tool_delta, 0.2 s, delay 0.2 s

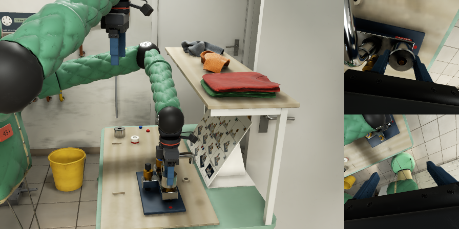R -145 217 1053, 0 100 0, -3 0 -100, 110. L 9 641 1126, 0 100 0, 15 0 -99, 53. Camera 1593, 1 35 94, 100 -3 0

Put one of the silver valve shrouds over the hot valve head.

R500500500500500500500 L501500514500500500496
